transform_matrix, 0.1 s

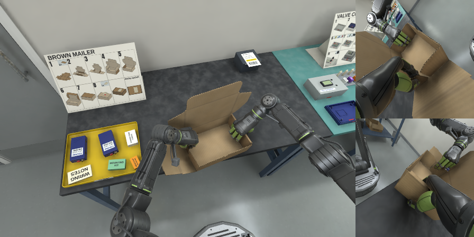R 547 -120 17, -4 12 -99, -32 94 13, 5, tips 20 32 124, 21 54 124, 4 51 120, -13 49 111, -25 47 107. L 548 134 54, 17 2 -99, -5 100 1, 0, tips 16 -38 124, 23 -50 125, 7 -49 126, -10 -43 56, -22 -42 51. Base. Camera 198 252 848, 53 -11 -84, -22 -97 -1
right matrix: -0.947 -0.319 -0.041 0.547 -0.321 0.939 0.124 -0.120 -0.001 0.131 -0.991 0.017; gripper: 0.005; thumb: 0.020 0.032 0.124; index: 0.021 0.054 0.124; middle: 0.004 0.051 0.120; ring: -0.013 0.049 0.111; little: -0.025 0.047 0.107
left matrix: -0.984 -0.052 0.170 0.548 -0.050 0.999 0.016 0.134 -0.171 0.007 -0.985 0.054; gripper: 0.000; thumb: 0.016 -0.038 0.124; index: 0.023 -0.050 0.125; middle: 0.007 -0.049 0.126; ring: -0.010 -0.043 0.056; little: -0.022 -0.042 0.051
base: 0.000 0.000 0.000

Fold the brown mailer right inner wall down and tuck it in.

right matrix: -0.948 -0.314 -0.043 0.544 -0.317 0.940 0.127 -0.120 0.000 0.134 -0.991 0.009; gripper: 0.000; thumb: 0.019 0.037 0.123; index: 0.021 0.053 0.123; middle: 0.004 0.050 0.120; ring: -0.013 0.048 0.110; little: -0.024 0.046 0.107
left matrix: -0.984 -0.051 0.169 0.548 -0.049 0.999 0.017 0.134 -0.169 0.008 -0.986 0.054; thumb: 0.019 -0.077 0.101; index: 0.016 -0.027 0.110; middle: 0.005 -0.035 0.118; little: -0.021 -0.041 0.051
